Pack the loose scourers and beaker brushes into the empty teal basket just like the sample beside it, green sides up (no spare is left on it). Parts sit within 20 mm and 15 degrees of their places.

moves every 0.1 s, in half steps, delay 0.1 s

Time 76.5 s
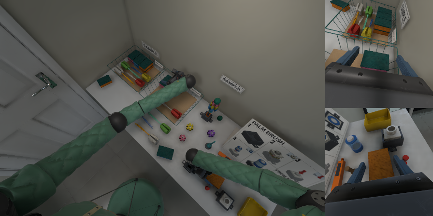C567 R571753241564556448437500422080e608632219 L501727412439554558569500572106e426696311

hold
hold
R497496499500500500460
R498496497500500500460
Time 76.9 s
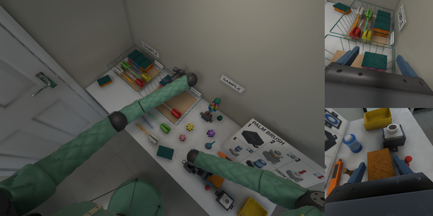C567 R573755240564556448437500422080e608632219 L501723411439554558569500573106e427695311

R498496497500500500460
R499498498500500500460
R497494499500500500490 L496496498
R497474499500500500490
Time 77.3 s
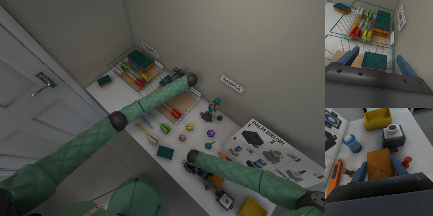C567 R573755240564556448437500422066e608632218 L502723411439554558569500573106e427695311

R497450499500500500490
R497434499
R497432499e509462488
R499454498e502474499
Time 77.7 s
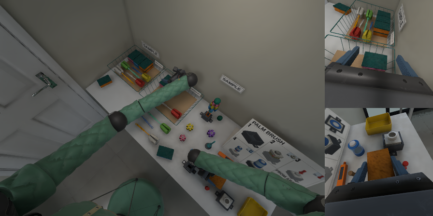C567 R573746240564556448437500422066e610627215 L501723411439554558569500573106e427695311

Re497494507
hold
hold
hold
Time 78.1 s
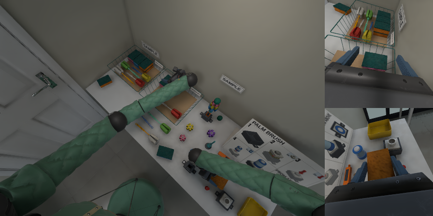C567 R573741240564556448437500422066e610623214 L501723411439554558569500573106e427695311

hold
hold
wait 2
R494496501 L494496501
L495496503
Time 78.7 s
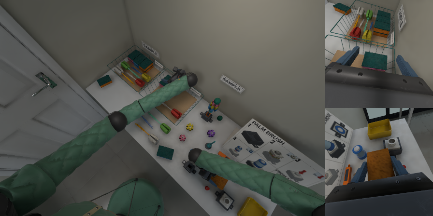C567 R573741240564556448437500422066e610623214 L501723411439554558569500573106e427695311

hold
hold
hold
R489476513513496494500 L497476488506510491481
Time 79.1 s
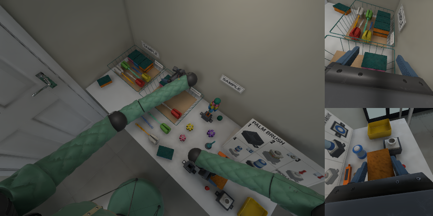C567 R572741240564556448437500422066e610623214 L501723411439554558569500573106e427695312

R480454529527490491500 L499454475511522484500
R473440537533488489500 L498442466512530481500
R473442537534488491500 L500440465510530482500
R476442538535488493500 L501442467509528480500
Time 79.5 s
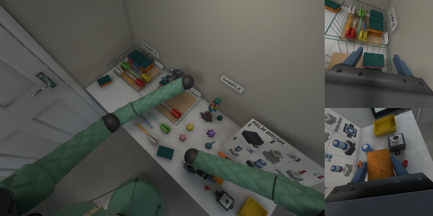C567 R568730247571561466444521420066e611617214 L501712405458556572580486558087e411703311

R476442538535490495500 L504442467507528477500
R475442539536490497500e498464501 L504444465505530478500
R472440543536488497500e498464504 L504444460504530479500
R469438545534488498500 L500446458501528478500
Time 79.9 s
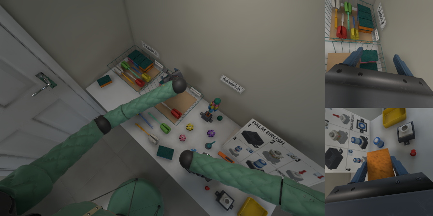C567 R564720255575565486450541424066e611612212 L503702399481557580587472541087e402708311

R467440546535490500500 L501446455500528477500
R465444547537490499500 L502452450498530478500
R463448551537490499500 L502454445495530477500
R460452553535488500500e491488520 L500460442494528478500
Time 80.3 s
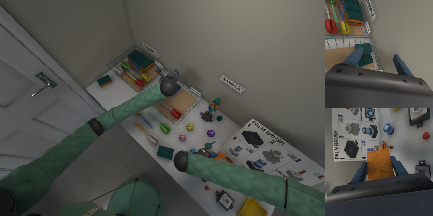C567 R557708265575565509456560433066e611606212 L503692389508559581588457522087e391712309

R459458555536488501500e490488522 L499464437492528479500
R457462557536488501500e485492530 L499470433489530478500
R457468557536488501500 L498472428488530480500
R458474554534488503500 L499480426487530482500
